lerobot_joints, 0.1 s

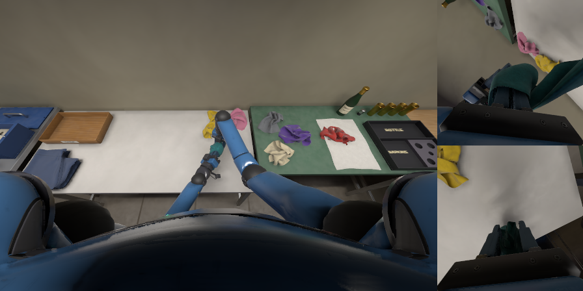R joints -22 29 68 4 -100 -132, 547 -10 180, -9 4 -99, -42 -91 0, 38. L joints -27 -13 88 -161 -6 -160, 507 5 195, 89 -42 -15, 25 75 -62, 12. Torso joints 841. Base. Head 0 60. Camera 97 0 950, 50 0 -87, 0 -100 0
{"right_j1.pos": -21.9, "right_j2.pos": 28.5, "right_j3.pos": 67.8, "right_j4.pos": 4.4, "right_j5.pos": -100.3, "right_j6.pos": -132.4, "right_grip.pos": 40, "left_j1.pos": -27.1, "left_j2.pos": -12.6, "left_j3.pos": 88.4, "left_j4.pos": -161.0, "left_j5.pos": -5.6, "left_j6.pos": -160.0, "left_grip.pos": 13, "t1.pos": 841.2, "forward.pos": 0.0, "left.pos": 0.0, "turn_left.pos": 0.0, "pan.pos": 0.0, "tilt.pos": 60.0}

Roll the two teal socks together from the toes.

{"right_j1.pos": -21.9, "right_j2.pos": 28.6, "right_j3.pos": 67.7, "right_j4.pos": 4.4, "right_j5.pos": -100.3, "right_j6.pos": -132.4, "right_grip.pos": 33, "left_j1.pos": -27.1, "left_j2.pos": -12.6, "left_j3.pos": 88.5, "left_j4.pos": -161.0, "left_j5.pos": -5.6, "left_j6.pos": -159.9, "left_grip.pos": 13, "t1.pos": 841.2, "forward.pos": 0.0, "left.pos": -0.1, "turn_left.pos": 0.0, "pan.pos": 0.0, "tilt.pos": 60.0}
